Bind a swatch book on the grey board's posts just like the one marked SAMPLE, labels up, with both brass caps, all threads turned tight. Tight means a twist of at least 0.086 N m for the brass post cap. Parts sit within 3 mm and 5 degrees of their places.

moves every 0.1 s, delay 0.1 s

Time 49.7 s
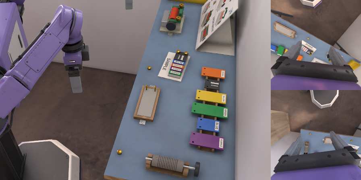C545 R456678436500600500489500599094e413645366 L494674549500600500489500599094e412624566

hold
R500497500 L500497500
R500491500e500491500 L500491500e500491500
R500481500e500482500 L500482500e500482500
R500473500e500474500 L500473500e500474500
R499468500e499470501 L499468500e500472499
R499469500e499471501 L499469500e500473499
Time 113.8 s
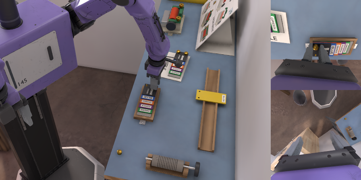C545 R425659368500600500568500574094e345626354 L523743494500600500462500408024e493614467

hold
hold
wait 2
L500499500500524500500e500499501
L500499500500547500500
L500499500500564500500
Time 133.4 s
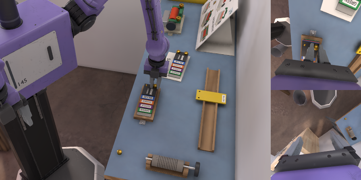C545 R425659368500600500568500574094e345626354 L523744494500600500595500468017e501608502

L501500500500566500500
L501500500500563500500
L500500500500550500500
L500500500500534500500
L500500500500523500500
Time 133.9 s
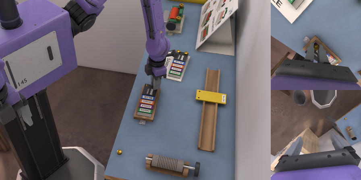C545 R425659368500600500568500574094e345626354 L523744494500600500529500404017e501609510

L500500500500518500500
L500500500500514500500
L500500500500510500500
L500500500500507500500
L500500500500506500500
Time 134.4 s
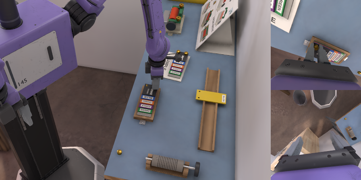C545 R425659368500600500568500574094e345626354 L523744494500600500502500400017e501610513

L500500500500506500500
L500500500500506500500
L500500500500506500500
L500500500500506500500
L500500500500507500500
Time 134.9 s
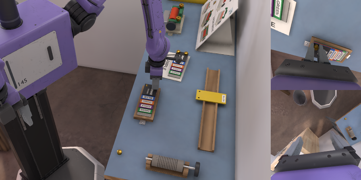C545 R425659368500600500568500574094e345626354 L523744494500600500493500400017e501610515

L500500500500507500500
L500500500500507500500
L500500500500506500500
L500500500500506500500
L500500500500506500500
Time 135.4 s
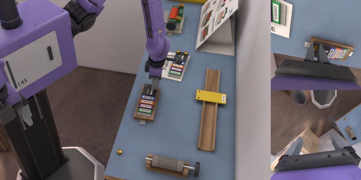C545 R425659368500600500568500574094e345626354 L523744494500600500483500401017e501611516

L500500500500506500500
L500500500500506500500
L500500500500507500500
L500500500500507500500
L500500500500506500500
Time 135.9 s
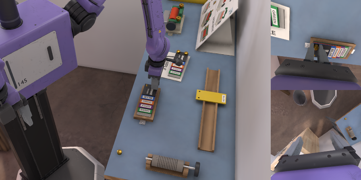C545 R425659368500600500568500574094e345626354 L523744494500600500474500403017e502611517

L500500500500506500500
L500500500500506500500
L500500500500507500500
L500500500500507500500
L500500500500507500500
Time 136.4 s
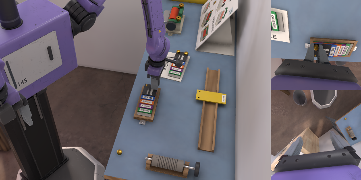C545 R425659368500600500568500574094e345626354 L523744494500600500465500406017e502611519

L500500500500506500500
L500500500500499500500
hold
hold
hold
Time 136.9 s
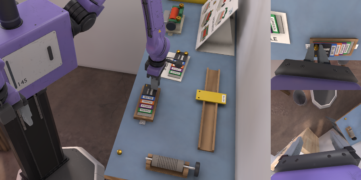C545 R425659368500600500568500574094e345626354 L523744494500600500462500408017e502612519

hold
L500500500500509500500
L500500500500516500500
L500500500500516500500
hold
